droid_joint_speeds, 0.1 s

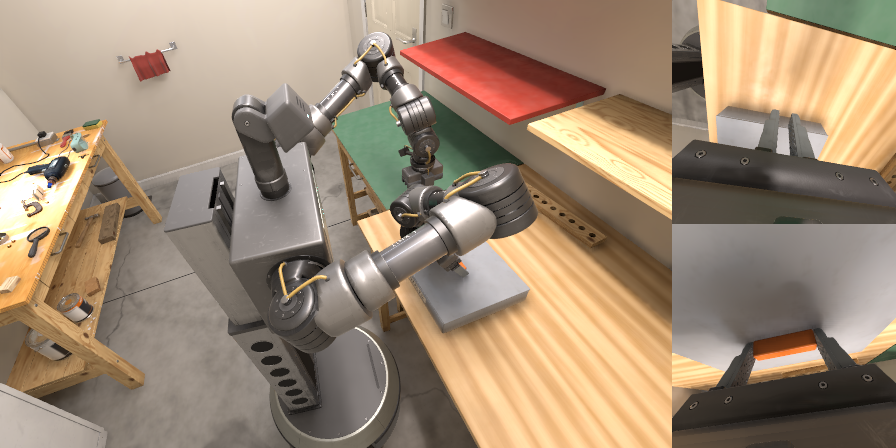R joints 108 -6 -118 125 -71 -29 31, 464 -22 70, 53 8 -84, -15 99 0, 80. L joints 119 27 -117 124 -65 15 102, 442 191 138, -1 0 -100, 99 14 -1, 15. Torso joints 663. Base. Camera 155 -582 860, 1 72 -70, 97 -16 -16

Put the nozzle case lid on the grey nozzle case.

[0.00, 0.00, 0.00, 0.00, 0.00, 0.00, 0.00, 0.00, 0.00, 0.00, 0.00, 0.00, 0.00, 0.00, 0.00, 0.50, 0.000, 0.000, 0.000, 0.00]
